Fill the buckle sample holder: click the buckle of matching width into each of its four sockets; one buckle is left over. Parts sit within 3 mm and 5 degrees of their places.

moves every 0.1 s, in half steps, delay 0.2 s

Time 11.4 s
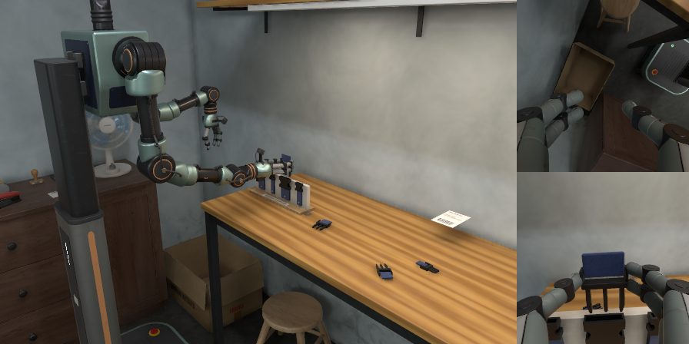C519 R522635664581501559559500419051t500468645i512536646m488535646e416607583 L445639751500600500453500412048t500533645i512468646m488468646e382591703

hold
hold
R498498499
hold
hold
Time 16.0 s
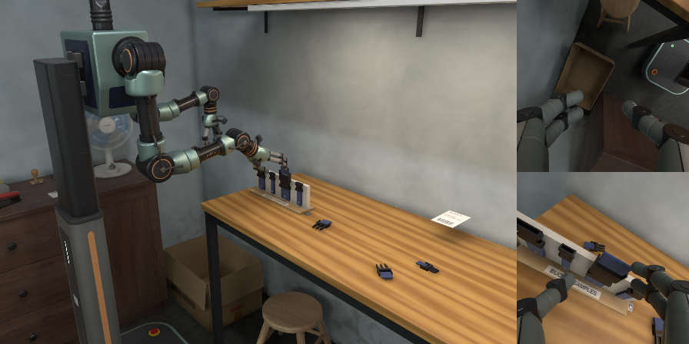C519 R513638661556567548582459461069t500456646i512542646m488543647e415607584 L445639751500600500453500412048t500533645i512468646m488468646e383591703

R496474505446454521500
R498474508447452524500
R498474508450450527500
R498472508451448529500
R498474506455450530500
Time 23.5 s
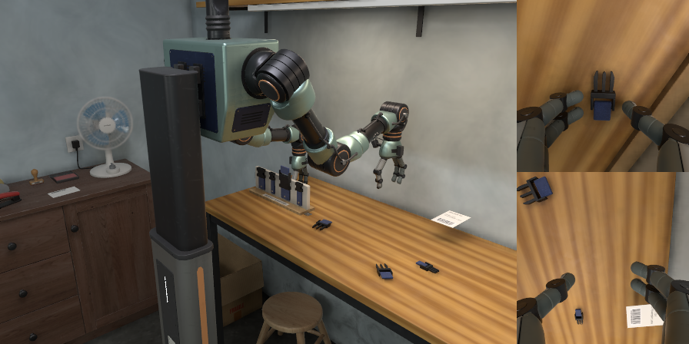C519 R606634603500600500584501555069t500457646i512542646m488543647e546595555 L539674692500600500451499413048t500533645i512468646m488468646e478596644

hold
hold
Lt500496500i500504500m500504500
Lt500495500
Li500504500m500504500
Lt500495500i500504500m500504500
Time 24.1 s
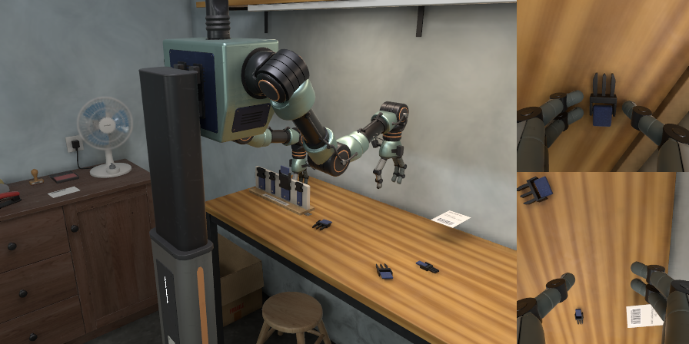C519 R606634603499600500584501555069t500457646i512542646m488543647e546595555 L540675692500600500451500413047t500532645i512469646m488469646e478596645

Lt500495500i500504500m500504500
Lt500495500i500504500m500504500
Lt500495500i500504500m500504500
Lt500495500i500504500m500504500
Lt500498500i500504500m500504500
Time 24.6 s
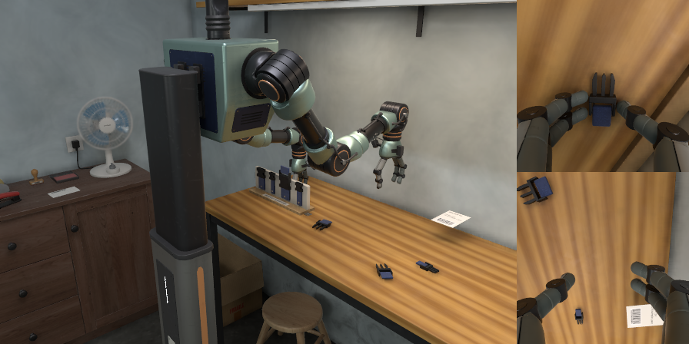C519 R606634603500600500584501555069t500457646i512542646m488543647e546595555 L540675692500600500451500413034t500525645i512475646m488474646e478596645

Lt500494498
Lt500481493i500513496m500513496
Lt500469485i500522492m500522492
L496496499t500467482i500526489m500525489
L496472499t500467483i500527489m500527489
L501444502502504499500
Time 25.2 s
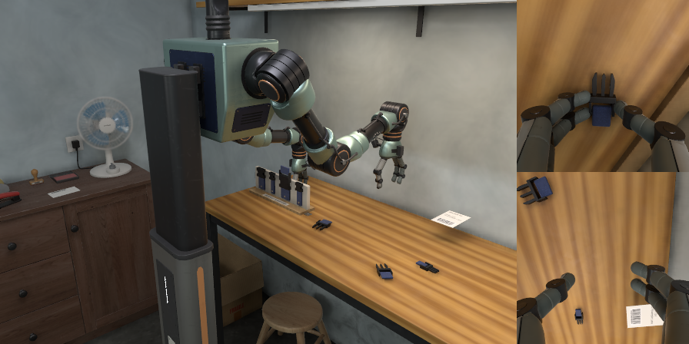C519 R606634603499600500584501555069t500457646i512542646m488543647e546595555 L540675692500600500451500413026t500521645i512477646m488477646e478596645

L513426519510516486500t500469484
L524426537521532473500
L531428549530544463500
L534430552537550461500
L527430548543552463500
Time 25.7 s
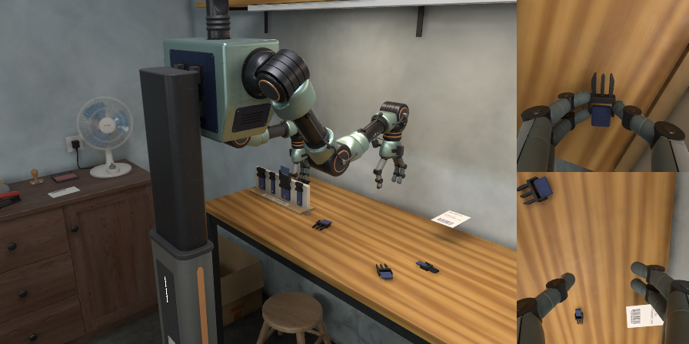C519 R606634603499600500584501555069t500457646i512542646m488543647e546595555 L544661697513599509439515423026t500520644i512477646m488477646e471600643

L521428542548554466500
L513424533555556469500
L508422523561556472500
L499426510568554477500
L489428501573554478500
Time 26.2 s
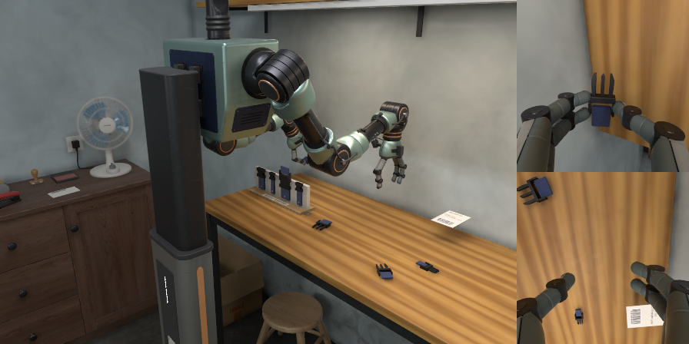C519 R606634603499600500584501555069t500457646i512542646m488543647e546595555 L550644709548583529424556467026t500520644i512477646m488477646e460605642

L476434489579550482500
L465440479586548486500
L447454467591542490500
L432468463590534492500
L415488462579522495500
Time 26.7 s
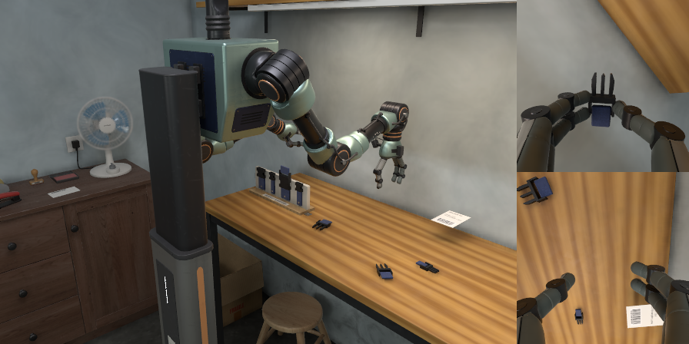C519 R606634603499600500584501555069t500457646i512542646m488543647e546595555 L546624708579542544439560552026t500520644i512477646m488477646e432610635

L405504463567512493500
L409514470545502491500
L418518480524494490500
L411524484519490493500
L388534483527486500500
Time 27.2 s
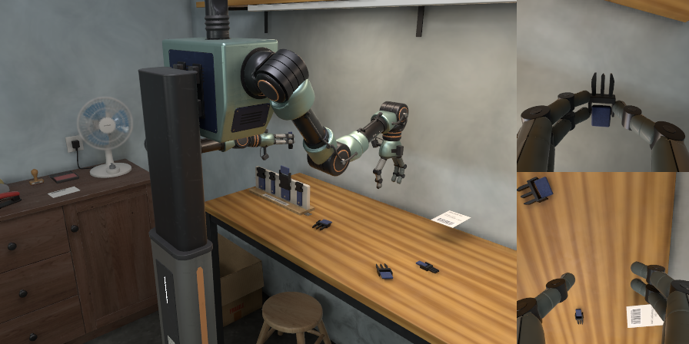C519 R606634603499600500584501555069t500457646i512542646m488543647e546595555 L527622700587512548451523584026t500520644i512477646m488477646e409606629

L387534487532484505500
L407526491529486509500
L444516493519492508500
L478506496
L496500499502498501500
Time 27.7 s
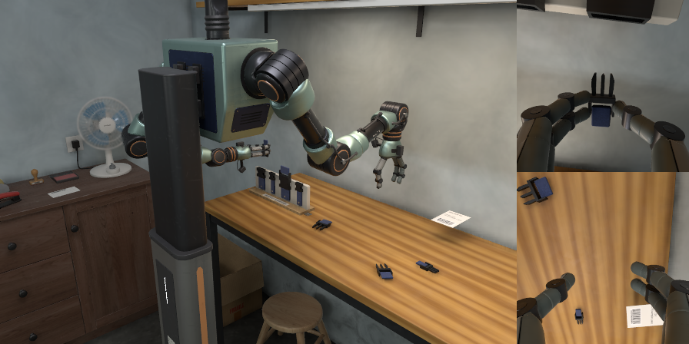C519 R605634603500600500584500555069t500457646i512542646m488543647e546595555 L500630697581501559441502581026t500520644i512477646m488477646e391596623

hold
L501498498
hold
hold
hold
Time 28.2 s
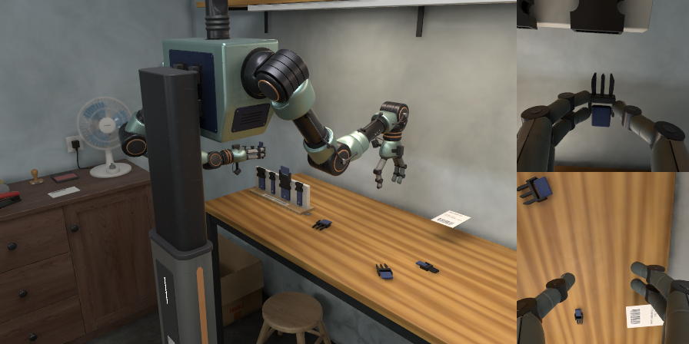C519 R606634604500600500584501555069t500457646i512542646m488543647e546595555 L499630697580501560440500580026t500520644i512477646m488477646e390596623

L501498496t500470485i500528488m500528488
hold
hold
hold
B500499500
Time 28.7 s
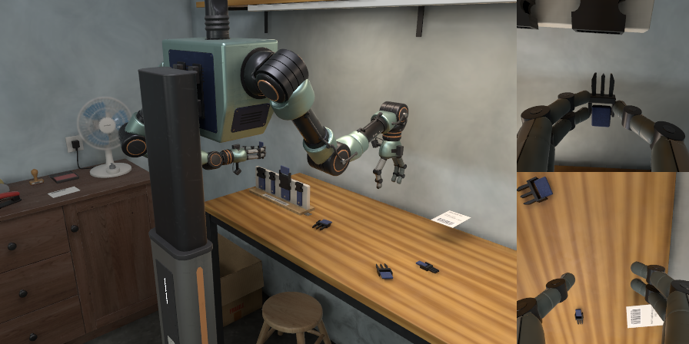C519 R606634604500600500584501555069t500457646i512542646m488543647e546595555 L499630697580501560440500580026t500520644i512477646m488477646e391597623

B497493500
B491483500
L500496494502500501500 B485470500
B480460499
B476450499
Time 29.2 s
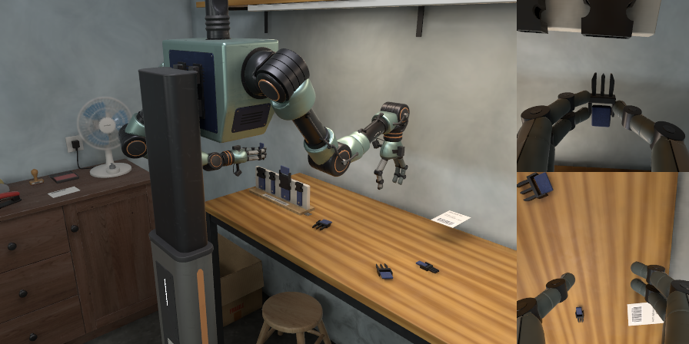C519 R607634598500600499584501555069t500457646i512542646m488543647e547595548 L500631691580501560440501580026t500520644i512477646m488477646e392597616

B473445499
L501498496 B471441500
B471442500
B472443499
B474447499
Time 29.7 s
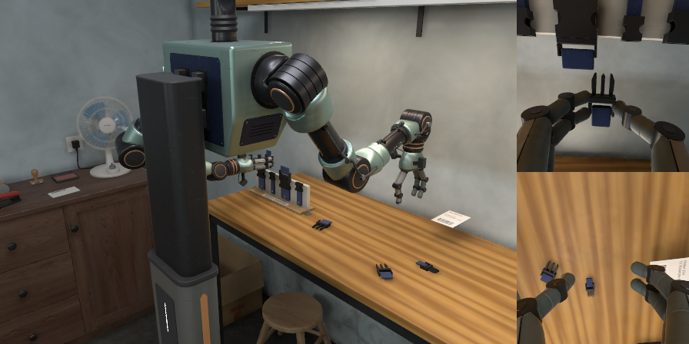C519 R613634565499600500584501555069t500457646i512542646m488543647e553595517 L506630658580501560440500580026t500520644i512477646m488477646e398597585

B477454499
B482463500
B487473500
B493485500
hold
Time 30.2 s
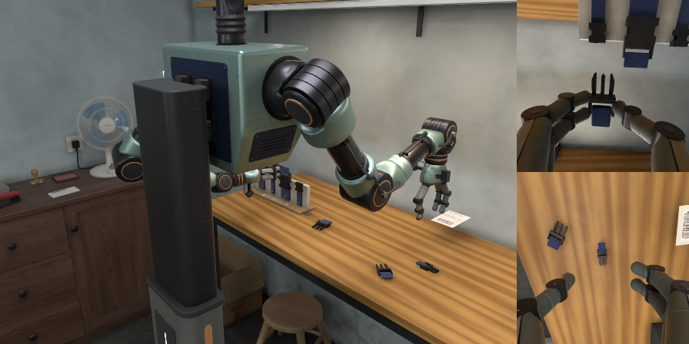C519 R618634540499600500584500555069t500457646i512542646m488543647e557595495 L511630634580500560440499580026t500520644i512477646m488477646e402597563

hold
hold
hold
hold
hold
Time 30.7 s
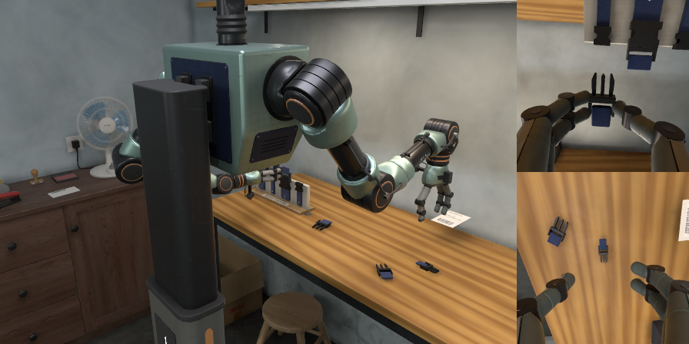C519 R618634540500600499584501555069t500457646i512542646m488543647e558595491 L511631633580501559441500580026t500520644i512477646m488477646e403597559

L499496496
hold
hold
hold
L512502508
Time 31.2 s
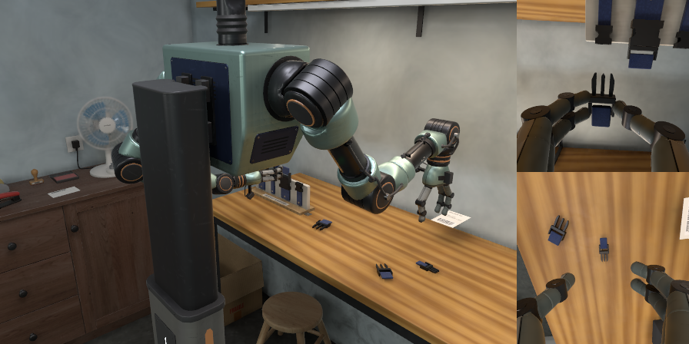C519 R618634539499600500584501555069t500457646i512542646m488543647e558595491 L511630632580501559441500580026t500520644i512477646m488477646e403597559

L528506517502502499500
L547510531502504499500
L560514543504506499500
L567518549
L565520547501504502500
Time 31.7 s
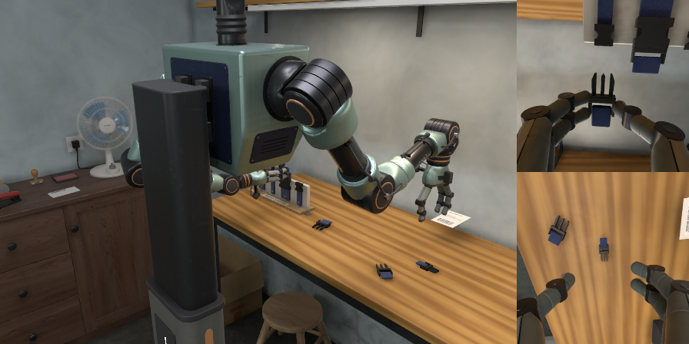C519 R618634539500600500584500555069t500457646i512542646m488543647e558595491 L518632637582499558442499582026t500520644i512477646m488477646e409601561

L554518537498502501500
L540514527496498501500
L521508513496496499500
hold
hold
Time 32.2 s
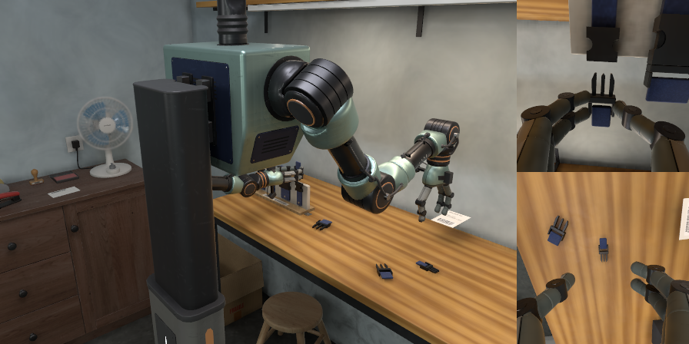C519 R618634539500600500584501555069t500457646i512542646m488543647e558595491 L533638648582499557443500582026t500520644i512477646m488477646e429608566

hold
Lt500470486
hold
L501502496
L502510494500496500500
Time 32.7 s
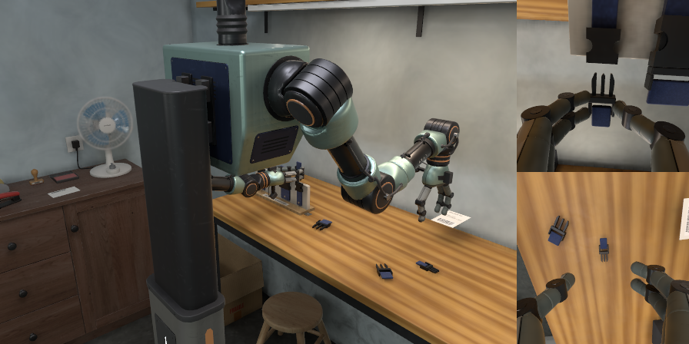C519 R618634539500600500584501555069t500457646i512542646m488543647e558595491 L533638648582499558442500582026t500521645i512478646m488478646e429608566

L500516494
L499520498500496500500
L499524498
L499528498
L499530498
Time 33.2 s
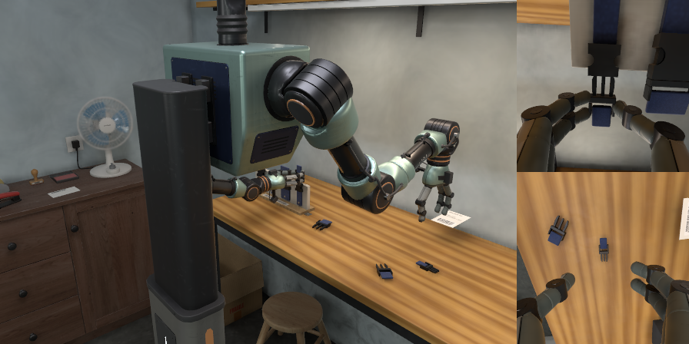C519 R618634539500600500584501555069t500457646i512542646m488543647e558595491 L533642648580500560440500580026t500521645i512478646m488478646e431609565

L500530500
L500528500
L499526498
L498530499
L498530501t500467482i500525490m500525490
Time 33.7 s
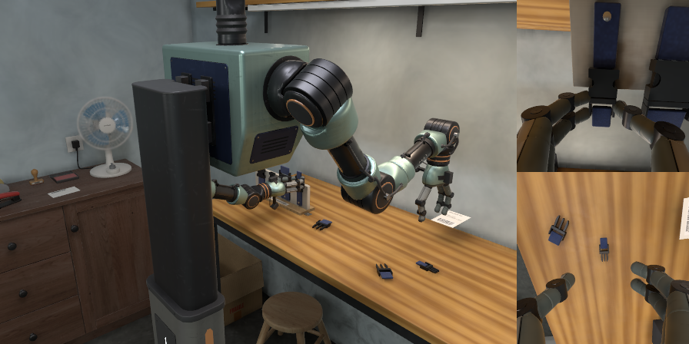C519 R617634538500600500584500555069t500457646i512542646m488543647e558595491 L533647648580497559441500580026t500521645i512478646m488478646e436610565

L498518501
L498496501
L498486501
L498486499
hold
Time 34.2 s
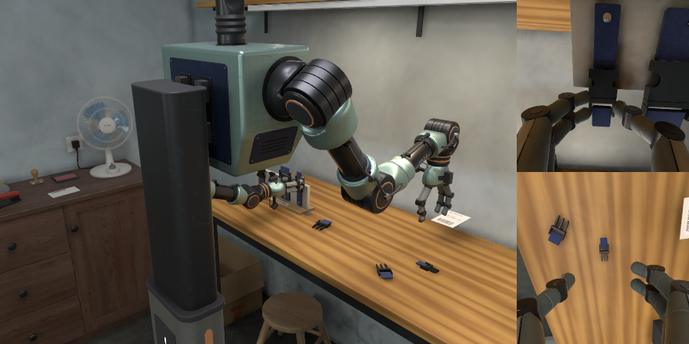C519 R618634539499600500584501555069t500457646i512542646m488543647e558595491 L533647648580499560440500580026t500521645i512478646m488478646e435610565

hold
hold
L501494498t500483494i500514496m500514496
L499498496t500501500i500501500m500501500
Lt500502500i500499500m500499500
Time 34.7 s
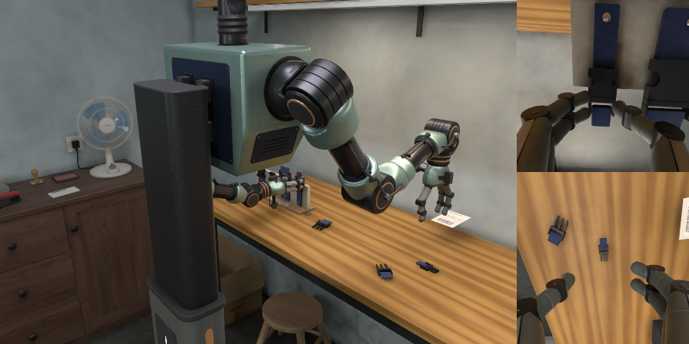C519 R618634539499600500584501555069t500457646i512542646m488543647e558595491 L533647648580500559441500580026t500520644i512477646m488477646e434610565

L496498493498500499500t500502500i500497500m500497500
L485500479490502499500t500502500i500496500m500496500
L477504466477502499500t500508500i500492500m500492500
L482506463464500502500t500517500i500487500m500487500
L496506465455498505500t500514500
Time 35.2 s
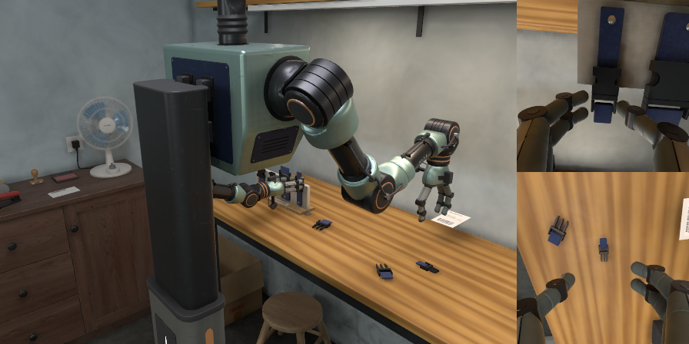C519 R618634539499600500584501555069t500457646i512542646m488543647e558595491 L531647645581502559441504581034t500525645i512474646m488474646e432610564

L505506470454496507500
L508504475464494508500
L508504480468490509500
L511504476452482500500
L514506473432472490500
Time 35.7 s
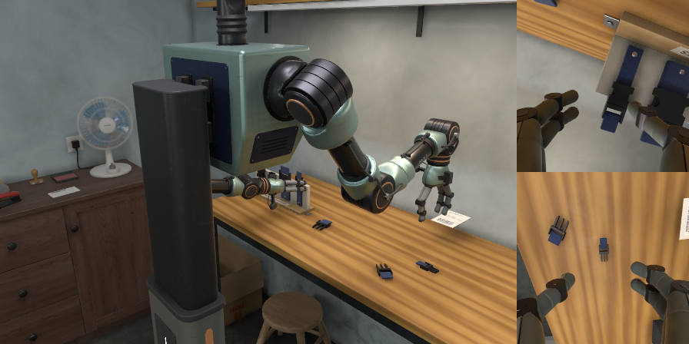C519 R618634539499600500584501555069t500457646i512542646m488543647e558595491 L532650637577529557436531571061t500540645i512462646m488462646e426609558

L519506472420460482500
L523506473414452480500
L525508474414444480500
L526508476416440481500
L526510476418434481500
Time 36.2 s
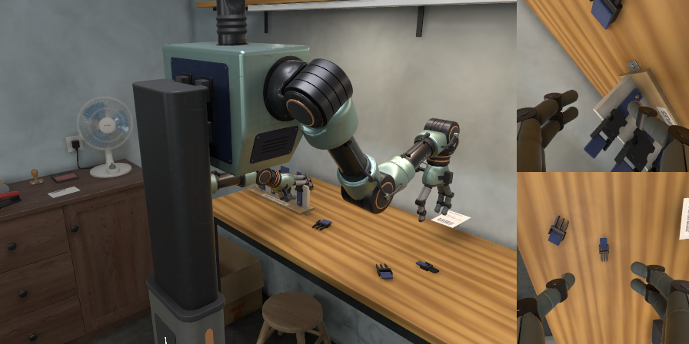C519 R618634539500600500584501555069t500457646i512542646m488543647e558595491 L536653632565554553429568517061t500540645i512462646m488462646e432611555

L526508476421430485500
L526510475424424488500
L526510476428422491500
L526510476430418496500
L526510476435414499500
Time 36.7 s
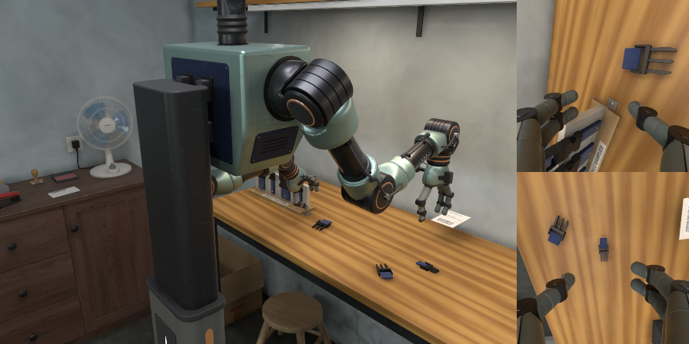C519 R618634539500600500584501555069t500457646i512542646m488543647e558595491 L543656625545580539458558430061t500540645i512462646m488462646e450613555

L526510475440410505500
L529512473445406510500
L531512474451404517500
L529512473456402520500
L523508478466418521500
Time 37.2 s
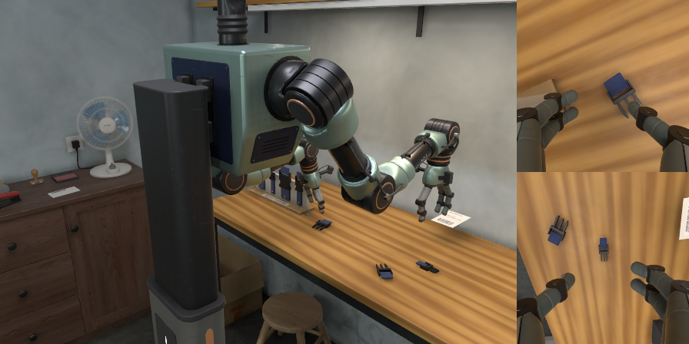C519 R618634539500600500584501555069t500457646i512542646m488543647e558595491 L550660619520597516529510405061t500540645i512462646m488462646e471610561

L518506482478436518500
L510502488490464512500
L502500494496486505500
hold
hold
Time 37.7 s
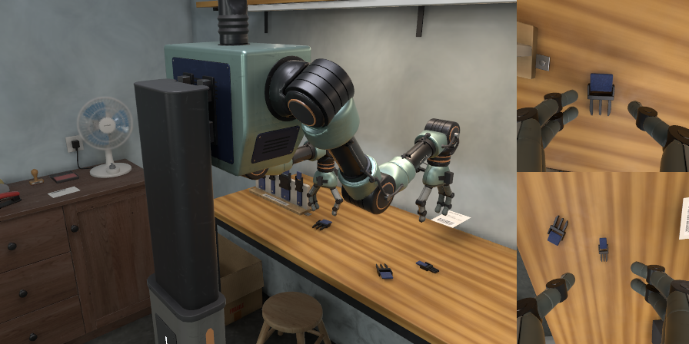C519 R618634539500600500584501555069t500457646i512542646m488543647e558595491 L554663614500600500575500434061t500540645i512462646m488462646e488602568

hold
hold
hold
L498498501
hold
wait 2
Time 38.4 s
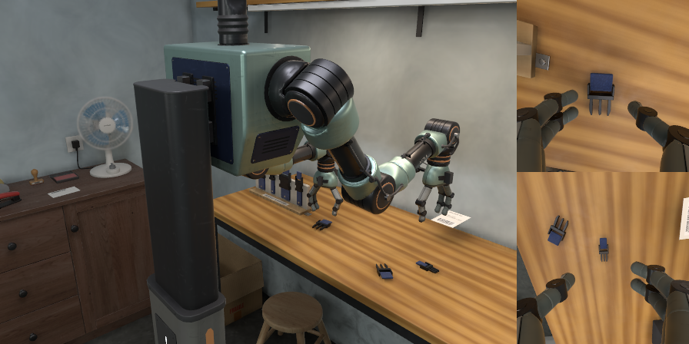C519 R618634539499600500584501555069t500457646i512542646m488543647e558595491 L554663614500600500576500434061t500540645i512462646m488462646e488601569

R498526499t500506500i500493500m500493500
R498558499t500512500i500488500m500488500
R498596499t500512500i500488500m500488500
R499614502t500505499i500496500m500496500
R498608501t500516496i500488498m500488498
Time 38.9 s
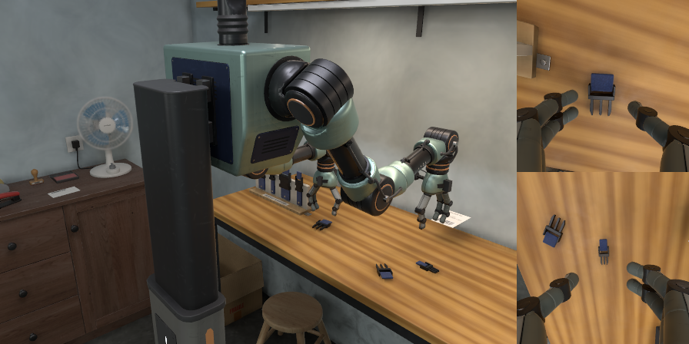C519 R618645539499600500584501554050t500466646i512533647m488533647e557596489 L554663614500600500576500434061t500540645i512462646m488462646e488601569

R499578502t500505499i500497500m500497500
R498540499t500512497i500491498m500491498
R498512499t500494502i500503501m500503501
hold
R497498497501500498500
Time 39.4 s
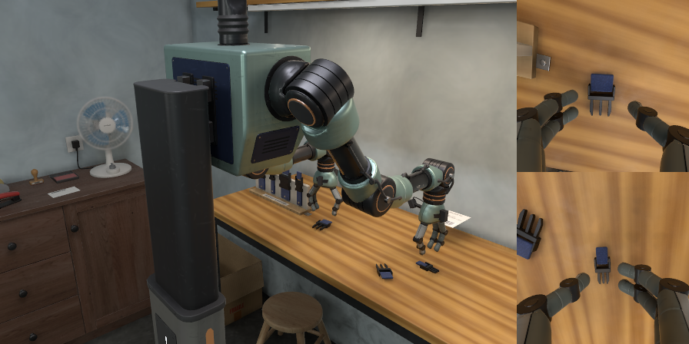C519 R618663540499600500584501554031t500477643i512525645m488525646e557596489 L554663614500600500576500434061t500540645i512462646m488462646e488601569

hold
hold
R500496500
hold
R498508499 L498510499
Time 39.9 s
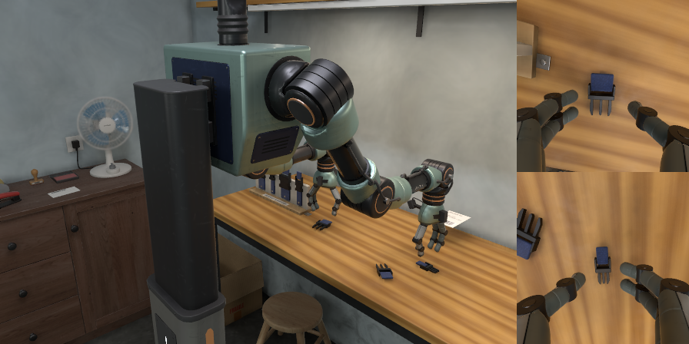C519 R618663539500600500584500554042t500470646i512529647m488529647e557597489 L554663614500600500576500434061t500540645i512462646m488462646e488601569

R499530498 L496532499
R501546496 L496546499
R501550496 L496552499
R499540498 L498540499
R498526499 L498526499
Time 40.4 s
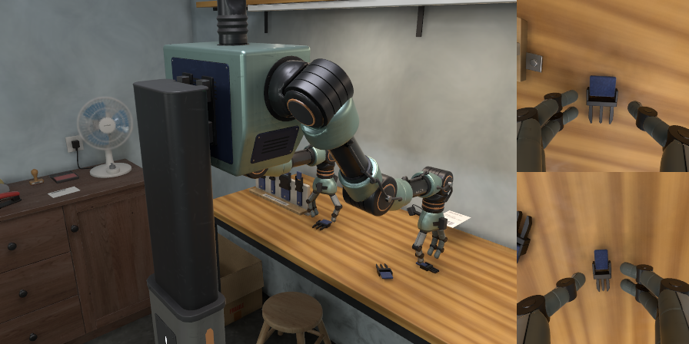C519 R619671539500600500584500555042t500470646i512529647m488529647e559595489 L554671614500600500576500434061t500540645i512462646m488462646e489601570

R498514499 L498512499
hold
L497500497
Ri500501500
hold
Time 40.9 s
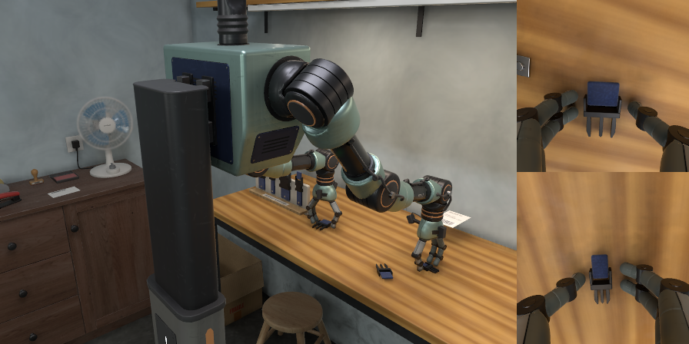C519 R619675540500600500584500554042t500470646i512529647m488529647e560594490 L554675615500600500576500435061t500540645i512462646m488462646e489601571

hold
Rt500505500i500496500m500496500 Lt500496500i500504500m500504500
Ri500495500m500495500 Lt500495500i500505500m500505500
Rt500505500 Lt500495500
Rt500506500i500495500m500495500 Lt500495500i500505500m500505500
Ri500495500m500495500 Lt500495500i500505500m500505500
Rt500506500i500495500m500495500 Lt500495500
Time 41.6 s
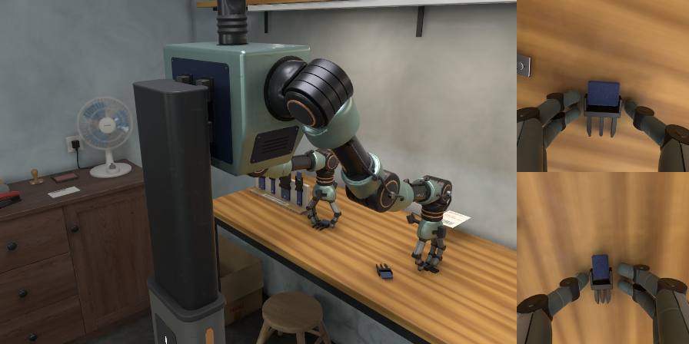C519 R619675540500600500584500554034t500474646i512525646m488525647e560594490 L554675615500600500576500434053t500535645i512465646m488465646e489601571

Rt500506500i500495500m500495500 Lt500495500i500505500m500505500
Rt500506500i500495500m500495500 Lt500495500i500505500m500505500
Rt500502499i500499500m500499500 Lt500495500i500505500
Rt500514494i500490496m500490496 Lt500499500i500501500m500501500
Rt500527487i500480492m500480492 Lt500486496i500510498m500510498
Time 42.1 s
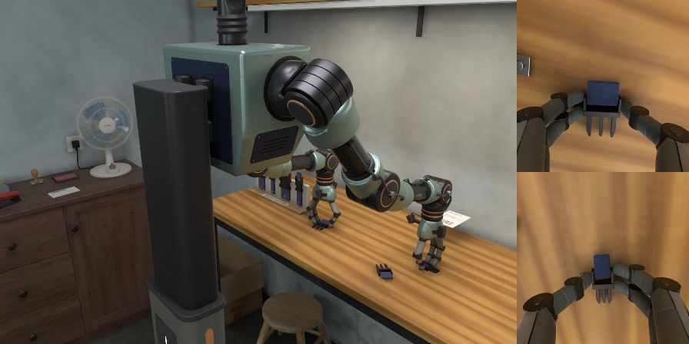C519 R619675540500600500584500554025t500479647i512520647m488520647e560594490 L554675615500600500576500434043t500530646i512470647m488470647e489601571

Rt500534481i500474488m500474488 Lt500474490i500520494m500520494
R499496498 L499498498t500466484i500527491m500528491
R499482498502504499500i500473488m500474488 L499478498501500496500i500527491
R499466498506510495500 L497456497503500490500t500467485i500528491m500528491
R497462495517524486500t500531483 L493432496506500481500t500468486m500529491
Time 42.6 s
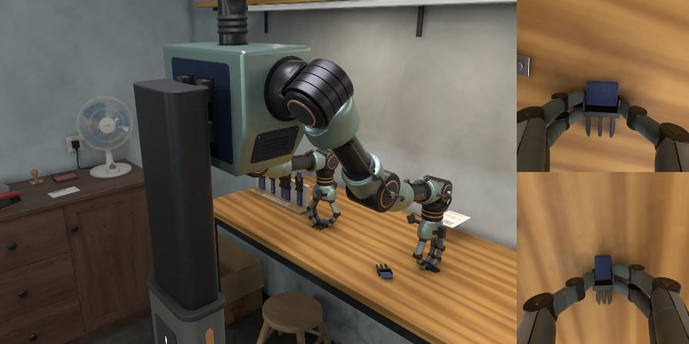C519 R619675540500600500584500554021t500482645i512519646m488519646e560594490 L554675614500600500576500435039t500526644i512470646m488470646e489601570

R495462494526538476500 L488418492509500471500
R494464492533550472500 L484406491512502466500
R498462493540554472500 L481400488515506463500
R500464494545554474500 L479390487520508460500
R502464492549554475500 L479378485524510455500
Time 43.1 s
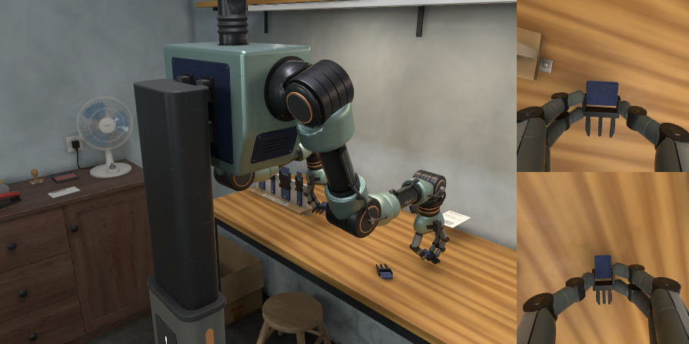C519 R619666539519597517594477524021t500482645i512519646m488519646e547605481 L552655613522597508574489433039t500526644i512470646m488470646e477608563

R502464492556554475500 L477368487528512454500
R502462492559550476500 L472364489533514454500
R502462492561546479500 L463378518543518463500
R504462493564542482500 L456400556554520473500
R504464495567538485500 L456434585562522483500
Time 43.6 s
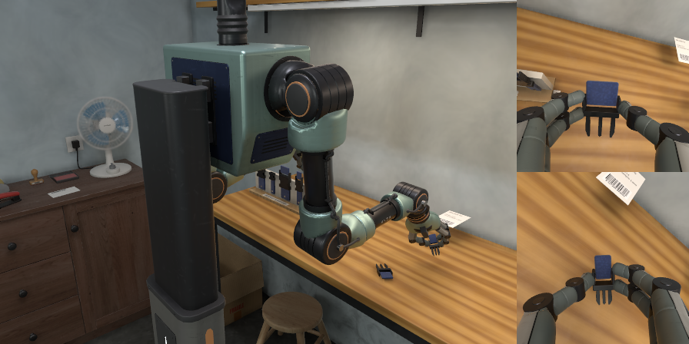C519 R621656538552574542585461464021t500482645i512519646m488519646e528612467 L547623611559577526560481422039t500526644i512470646m488470646e457613554

R506464495567532485500 L457472600564524490500
R506466493566524482500 L462494599559526493500
R507466492563518479500 L463498593552526493500
R505468491549510477500 L470502587543522488500
R504476493532504478500 L475508582533516481500
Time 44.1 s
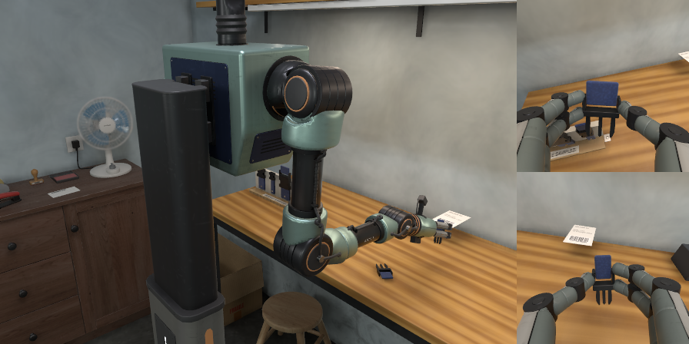C519 R623646537575535557564485425021t500482645i512519646m488519646e517613457 L536611634574550545540520411039t500526644i512470646m488470646e424603577

R506482495522502482500 L487518578517502465500
R505484497520500483500 L497528579501488448500
R503486497519500487500 L510534564490480443500
R503488497517500493500 L519532541486478450500
R501492496511500497500 L522530523485480460500
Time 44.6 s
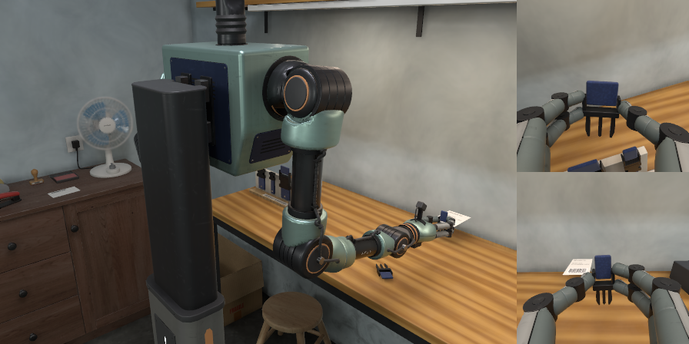C519 R624640536580506560560496420021t500482645i512519646m488519646e517613455 L532615656585519549545523414039t500526644i512470646m488470646e414593587

L519524514488484469500
R499498496502500499500 L512514508493488481500
hold
hold
hold
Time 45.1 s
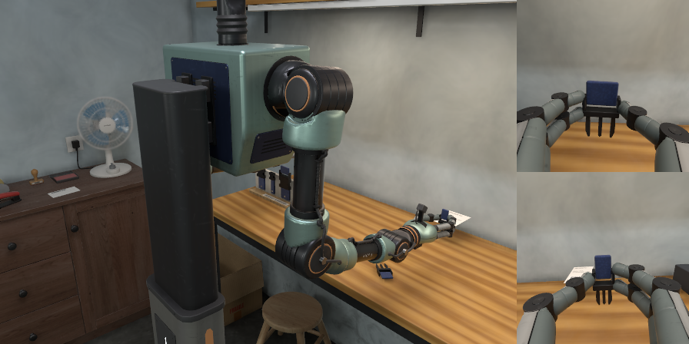C519 R625638536580500560560500420021t500482645i512519646m488519646e517613455 L536621662580500560560500420039t500526644i512470646m488470646e428605578

hold
hold
R501500496 L499496496
R503500497 L500494494
hold
hold
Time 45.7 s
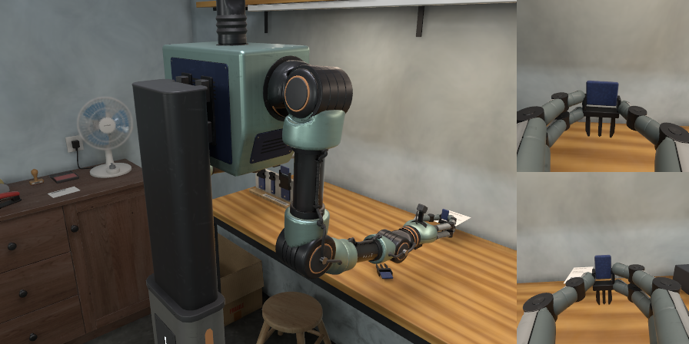C519 R625639536580500560560500420021t500482645i512519646m488519646e518613455 L536621661580500560560500420039t500526644i512470646m488470646e429605577

hold
B500501500
B498509500
B495522501
B492536501
R488492505498500499500 B489549502
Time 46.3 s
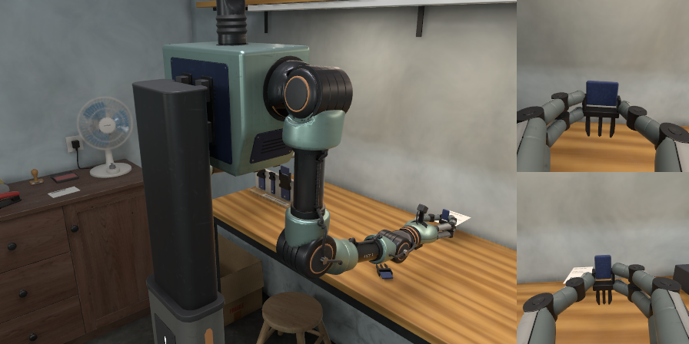C519 R625639536580500560560500420021t500482645i512519646m488519646e517613456 L536621661580501560560500420039t500526644i512470646m488470646e428605578

R487492509 B487557502
Rt500531484i500472487m500473488 B487560502
B487560502
B488555502
B490547501
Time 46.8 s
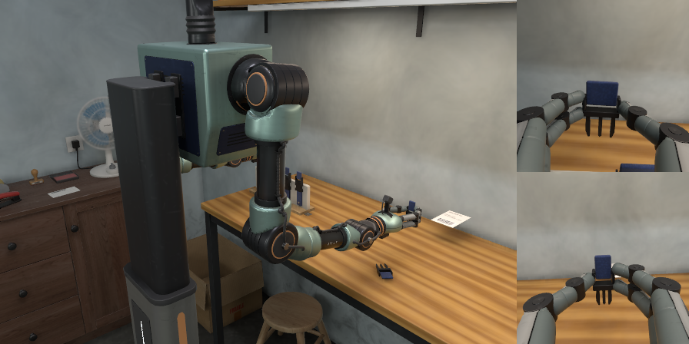C519 R601638557580500560560500420021t500481645i512519646m488519646e493613477 L512621682579500561561500421039t500526644i512470646m488470646e403605598

B492536501
R502500494 B495520501
hold
L505494491
hold
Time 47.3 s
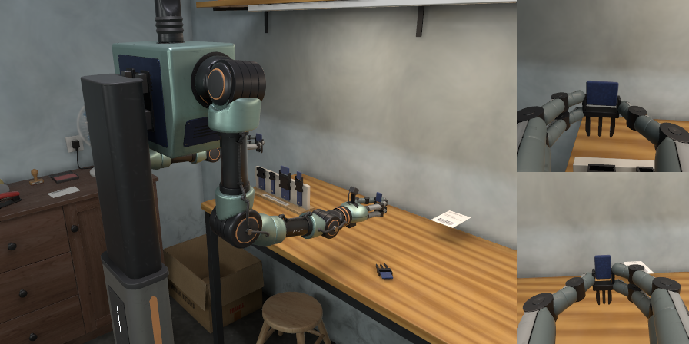C519 R586638571579500561561499421021t500481645i512519646m488519646e481613488 L496621695579501561561500421039t500526644i512470646m488470646e391605609

hold
hold
hold
hold
hold
